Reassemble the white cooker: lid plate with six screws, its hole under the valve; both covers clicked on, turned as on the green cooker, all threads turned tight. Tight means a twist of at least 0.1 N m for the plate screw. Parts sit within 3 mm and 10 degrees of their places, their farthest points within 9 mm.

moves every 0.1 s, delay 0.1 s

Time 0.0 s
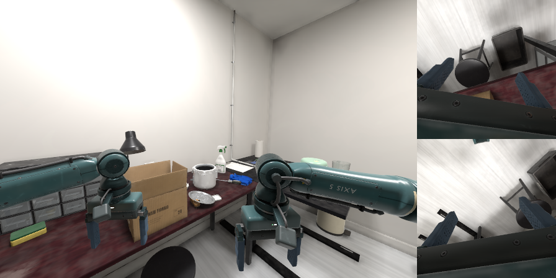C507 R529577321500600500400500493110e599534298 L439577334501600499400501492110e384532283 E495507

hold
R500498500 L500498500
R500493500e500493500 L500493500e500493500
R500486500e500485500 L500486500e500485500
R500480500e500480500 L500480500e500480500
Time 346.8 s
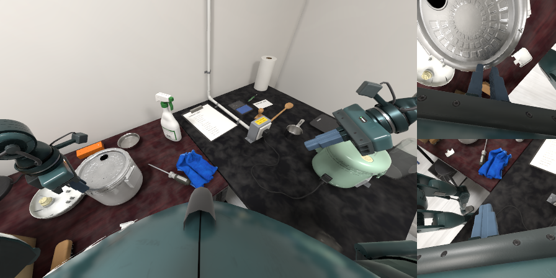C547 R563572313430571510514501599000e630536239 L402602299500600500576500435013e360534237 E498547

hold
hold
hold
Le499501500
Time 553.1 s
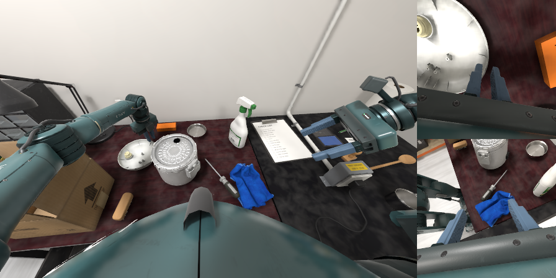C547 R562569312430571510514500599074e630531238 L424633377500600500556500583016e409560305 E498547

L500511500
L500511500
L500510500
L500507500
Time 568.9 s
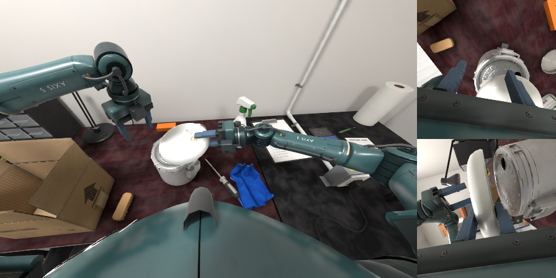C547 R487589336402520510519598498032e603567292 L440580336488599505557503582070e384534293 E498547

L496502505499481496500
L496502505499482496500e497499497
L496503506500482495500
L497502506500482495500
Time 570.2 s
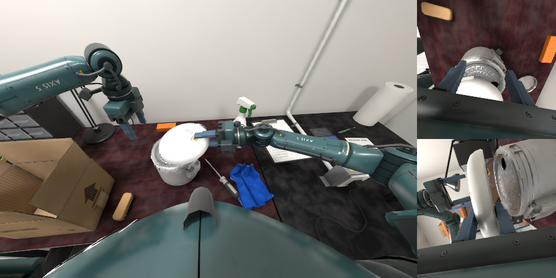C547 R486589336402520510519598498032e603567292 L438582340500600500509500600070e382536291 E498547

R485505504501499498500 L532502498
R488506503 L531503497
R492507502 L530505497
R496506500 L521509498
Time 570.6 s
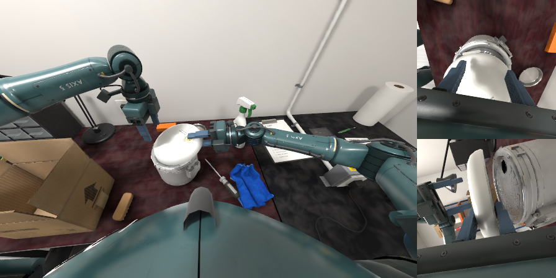C547 R480591337403522509522598500032e598567296 L451583339500600500509500600070e389537297 E498547

L506514500
L497514500
L497508500500501500500
hold
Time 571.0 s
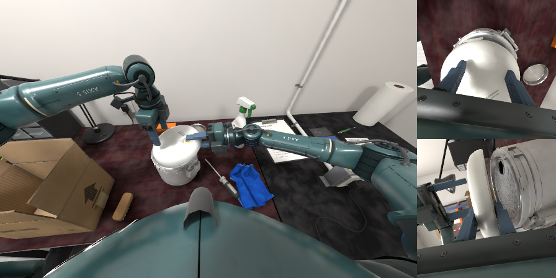C547 R479593338403522509522598500032e596568296 L455588338500600500509500600070e392539299 E498547

hold
hold
hold
R495500500 L495501498
R490500499 L490503497
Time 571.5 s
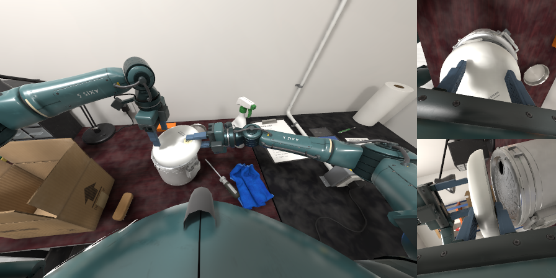C547 R479593338403522509522598500032e597568296 L455589339500600500510500600070e392539299 E498547

R488501498 L491506497
R490502499 L496508498
R494504499 L499509500
R498506500 L500509500
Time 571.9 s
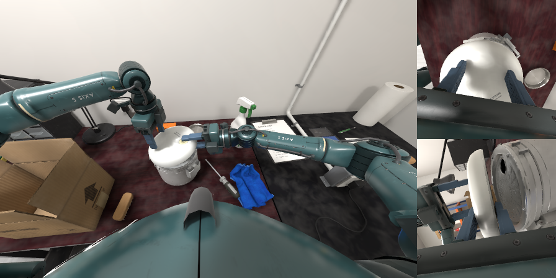C547 R475594337403522509522598500032e593569299 L452591337500600500510500600070e389541297 E498547

R500508500 L500509500
R501507500 L500508500
R501505500 L500505500
R500503500
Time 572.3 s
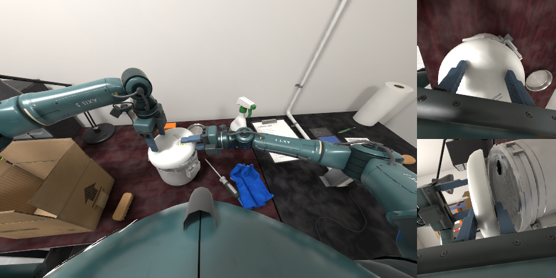C547 R474596337403521509521598500032e592571298 L452595338500600500510500600070e389542297 E498547

hold
hold
hold
R499498502 L499497502
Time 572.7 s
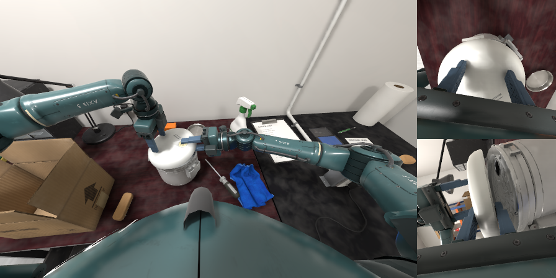C547 R474597337403521509521598500031e592572297 L452595337500600500510500600070e389542297 E498547

R499496503 L499496504
R499498504 L499499504
R499502503 L499503502
R499502501 L499504501
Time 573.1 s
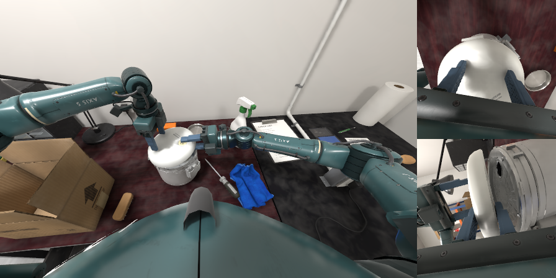C547 R474596338403522509522598500031e592571298 L451594339500600500510500600070e389542297 E498547

hold
R500500500 L500500500
hold
hold
L500502500
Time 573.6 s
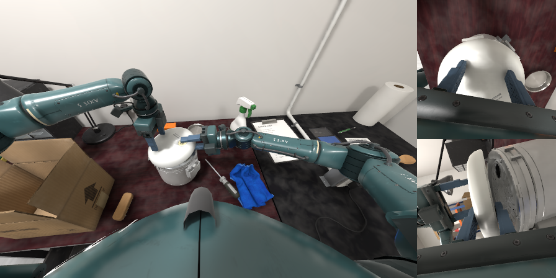C547 R474597339403522509522598500031e591571298 L451595339500600500510500600070e389543297 E498547

L500504500
L500505500
L500504500
R500499500500500500500 L500504500
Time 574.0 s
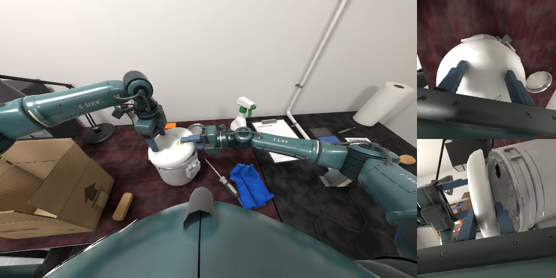C547 R474597339403522509522598500031e591571298 L451597339500600500510500600070e389543297 E498547

R500499500 L500505500
L500506500
R500500500500500500500 L500499500
hold
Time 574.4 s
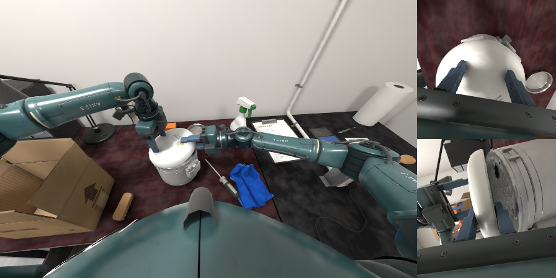C547 R474597339403523509523597500032e591570299 L451598339500600500510500600070e389544297 E498547

L500499500
hold
hold
hold
hold
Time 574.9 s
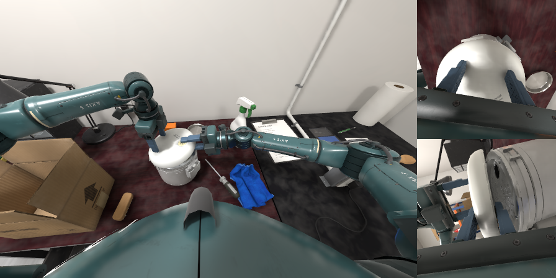C547 R474597339403523509523597500032e591570299 L451597339500600500510500600070e389543297 E498547

L500501500
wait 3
L500501500
L500503500
L500504500
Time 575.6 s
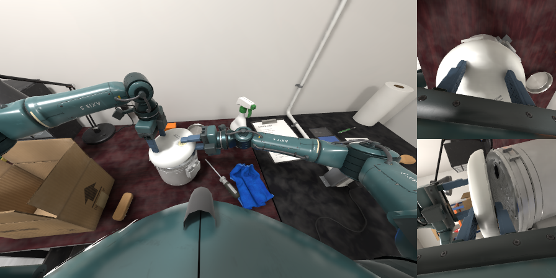C547 R474597339403523509523597500032e591570299 L451598339500600500510500600070e389544297 E498547

R500500500 L500500500
hold
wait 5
L500501499
hold
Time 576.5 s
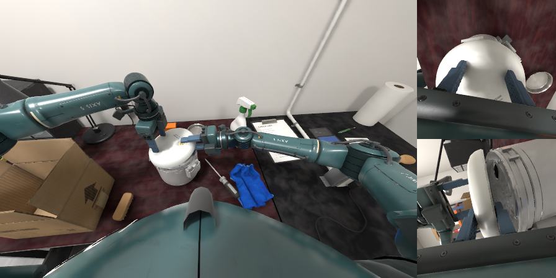C547 R474598339403523509523597499032e591571299 L451598339500600500510500600070e389544297 E498547

hold
L500501500
hold
R500499500500500500515
R500498500
R499496500
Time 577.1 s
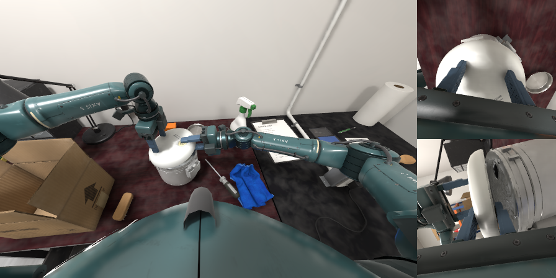C547 R474597339403523509523597499036e591571299 L451598339500600500510500600070e389544297 E498547

R499496500
R500497500 L500500500
R504498500500500498500
R509498500499500496500 L500501500
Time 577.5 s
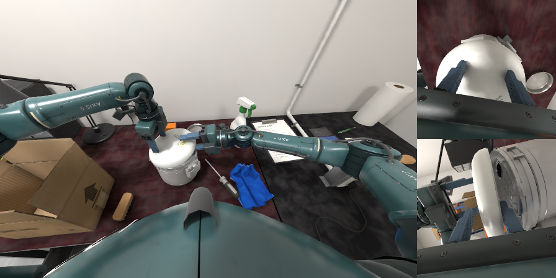C547 R474596339403523509523597499047e592569299 L451598339500600500510500600070e389544297 E498547

R512499500498501495500
R512500499498501494500
R511502499499500492500
R510504499499499490500
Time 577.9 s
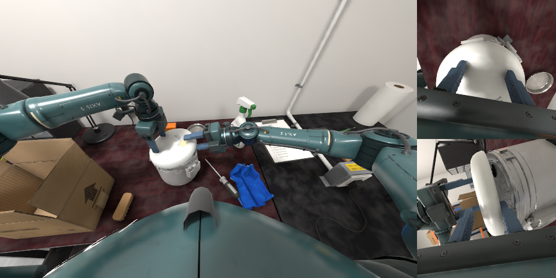C547 R478596338406531509531595497047e595562301 L451598339500600500510500600070e389544297 E498547

R509506500499500491500
R508506500499500493500
R507505500500500495500 L500500500
R506504500500500498500
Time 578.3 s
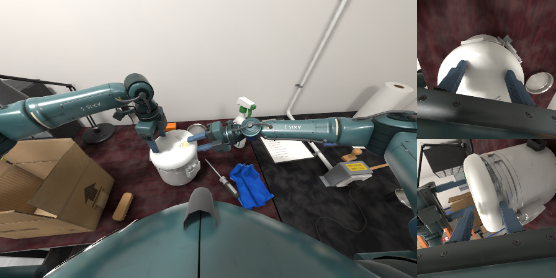C547 R482598338410543508542590496047e596552303 L451598339500600500510500600070e389544297 E498547

R504505499
R503505500
R503505500
R503504500
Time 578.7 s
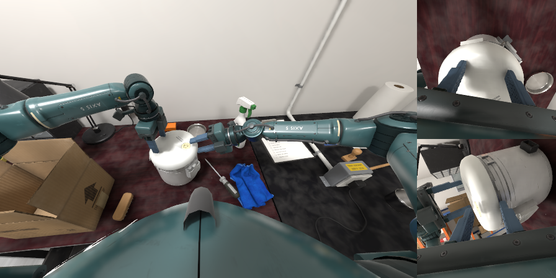C547 R484600338410543508543590496047e597552303 L451598339500600500510500600070e389544297 E498547

R504503499
R505503499
R508502499
R511501499
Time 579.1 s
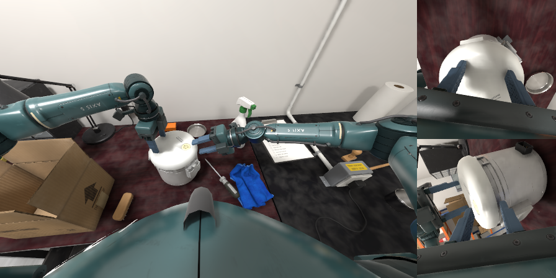C547 R486602338410543508543590496047e598553302 L451598339500600500510500600070e389544297 E498547

R516499499
R519498499
R512499499
hold
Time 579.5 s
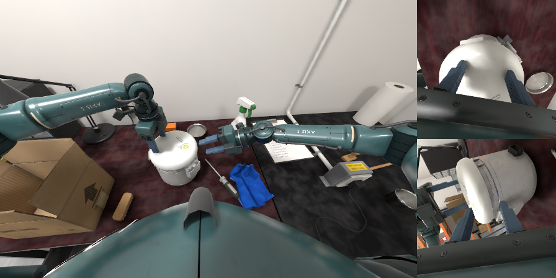C547 R493601337410543509543590496047e603554297 L451598339500600500510500600070e389544297 E498547

hold
R500500500
R504498499 L501500500500500500530
R519487498 L505496500
R534476496501499500500 L510492499
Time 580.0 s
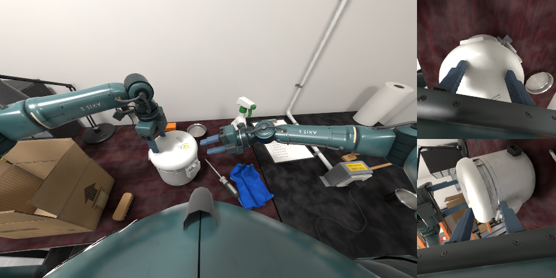C547 R494601337410543508543590496047e604553296 L451598339500600500510500600072e389544297 E498547

R535477494506496498500 L516494499
R528483492511492497500 L521499498
R524489492513490496500 L522502499
R524490491514490496500 L521502499500503500500
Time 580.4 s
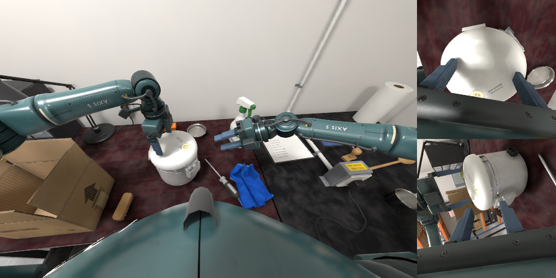C547 R507592334411545507546589506047e614548287 L458596339500600500510500600100e393543300 E498547

R524490490515489496500 L513501499500522500500
R524489490516489495500 L504500499500541500500
R524489490515489495500 L500500500500550500500
R524490490515489495500 L499500500499552500500
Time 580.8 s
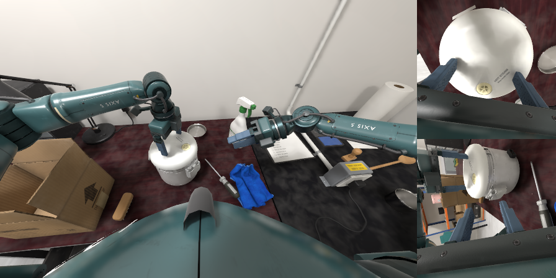C547 R518588330414551504549581533047e620545279 L463597338500600500540500592100e397544303 E498547

R525491490515489495500 L500500500499552501500
R525490490515489496500 L500500500500553501500
R525489490514489496500 L500500500500553500500
R524489490514490495500 L499500500499552500500
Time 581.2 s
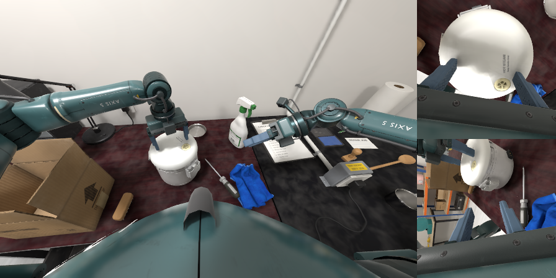C547 R529583325417556502547567558047e624542270 L463597338499600500593501536100e397543303 E498547

R525490491515490495500 L500500500499552500500
R525490491515489496500 L500500500500552500500
R525490491515489496500 L500500500500552501500
R524490491515490495500 L500500500500552501500e501495501
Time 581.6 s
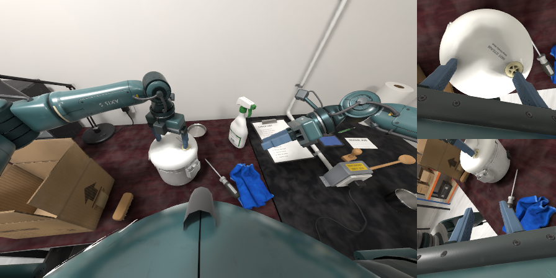C547 R540578321421562503540548578047e628539260 L463597338500600500591500460100e397543303 E498547

R524490491515490495500 L500500500499552500500
R525490491515489496500 L500500500499552500500
R525490491515489496500 L500500500500553500500
R525489491515489495500 L500500500500549500500
